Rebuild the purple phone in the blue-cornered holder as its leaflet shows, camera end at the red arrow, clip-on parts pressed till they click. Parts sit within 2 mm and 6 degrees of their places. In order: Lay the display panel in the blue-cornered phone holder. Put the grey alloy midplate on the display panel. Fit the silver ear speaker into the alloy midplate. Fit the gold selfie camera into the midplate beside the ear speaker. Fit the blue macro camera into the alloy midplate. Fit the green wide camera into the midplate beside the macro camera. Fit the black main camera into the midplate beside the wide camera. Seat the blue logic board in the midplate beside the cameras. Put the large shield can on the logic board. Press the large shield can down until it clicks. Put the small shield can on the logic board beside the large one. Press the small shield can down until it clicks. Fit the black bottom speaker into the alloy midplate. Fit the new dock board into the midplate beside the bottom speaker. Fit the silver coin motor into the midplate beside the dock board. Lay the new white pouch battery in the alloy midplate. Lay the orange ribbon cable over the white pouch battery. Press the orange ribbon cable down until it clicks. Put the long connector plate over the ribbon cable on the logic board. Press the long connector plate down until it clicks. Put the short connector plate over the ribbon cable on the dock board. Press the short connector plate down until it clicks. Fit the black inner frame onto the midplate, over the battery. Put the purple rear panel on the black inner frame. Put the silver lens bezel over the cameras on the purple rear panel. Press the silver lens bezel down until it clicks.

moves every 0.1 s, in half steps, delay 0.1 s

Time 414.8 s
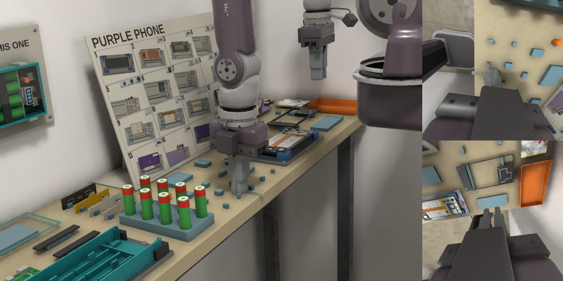C519 R560573570500600500555500583012e587457543 L505603470496600502420496560000e513475466

L508502494
L508502494
hold
hold
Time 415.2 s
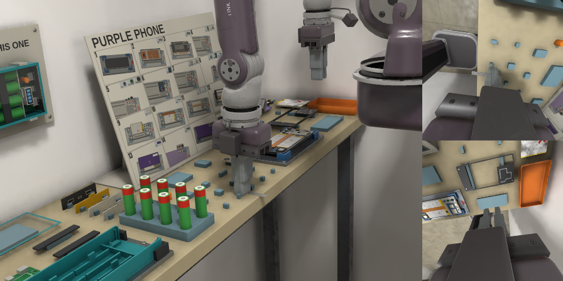C519 R561573570500600500555500583012e587457543 L506603469496600502420496560000e513475465

L500500500
L498500501
L498498501
L500496500
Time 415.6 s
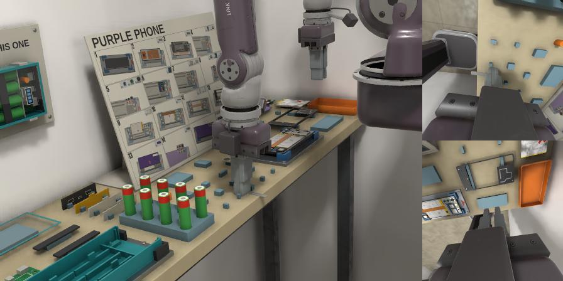C519 R561573570500600500555500583012e587457543 L506603470497600502420496560000e513475465

L502490499
L502486499
L502484499500502500500
L502484499500506500500
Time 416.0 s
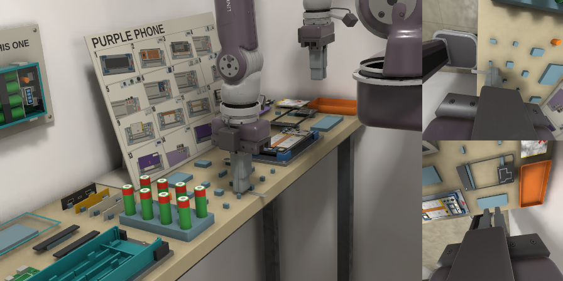C519 R560573570500600500555500583012e587457543 L506601470496600502420496560000e514473465

L503488497500516500500
L505494497500528500523
L507498496499534498500
L510500494499536498500
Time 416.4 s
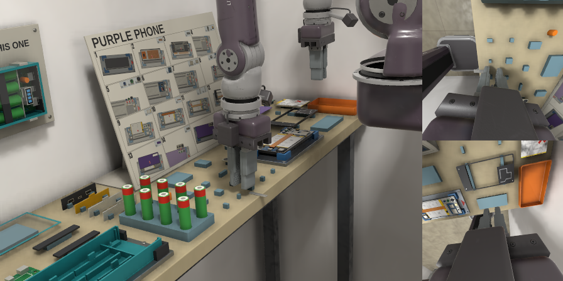C519 R560573570500600500555500583012e587457543 L506599469497600503431496572023e515471464

L512500493500538500500
L514498493500538500500
L514498493498536500500
L512500493498536500500
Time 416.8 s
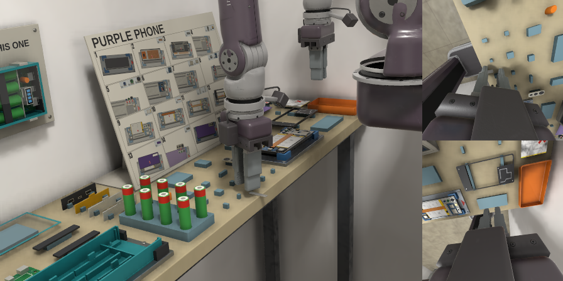C519 R560573570500600500555500583012e587457543 L509599468499600503454497589023e515471463

L512500493500536500500
L512498493500536500500
L512498493498536500500
L512500493498536500500
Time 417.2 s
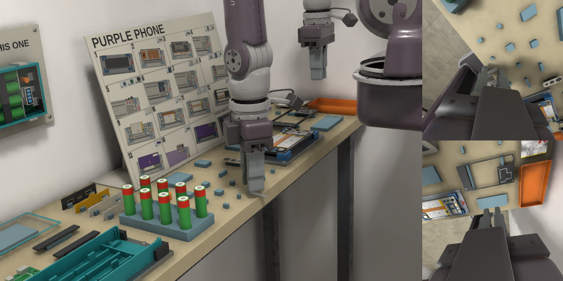C519 R560573570500600500555500583012e587457543 L511599467499600503478497597023e517471462

L514500493498536500500
L512498493500536500500
L512498493500536500500
L512500493498536500500
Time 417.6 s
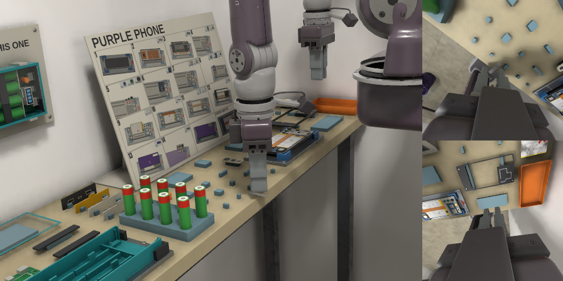C519 R561573570500600500555500583012e587457543 L514599465500600502509498600023e520471461

L512500493498536501500
L512498493500536502500
L512498493500536500500
L512500495498536500500
